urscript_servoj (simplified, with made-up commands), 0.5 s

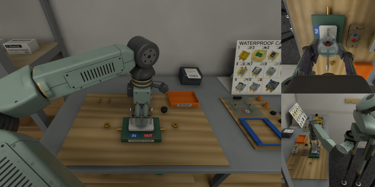R joints -66 110 69 123 62 96 28, 587 -4 974, 0 1 -100, 100 0 0, 51. Torso joints 616. Base. Head 0 39. Camera 242 0 1357, 78 0 -63, 0 -100 0
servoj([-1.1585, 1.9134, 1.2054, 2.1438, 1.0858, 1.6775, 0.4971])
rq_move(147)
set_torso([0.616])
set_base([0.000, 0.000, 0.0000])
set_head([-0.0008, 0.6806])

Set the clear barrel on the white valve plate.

rq_move(114)
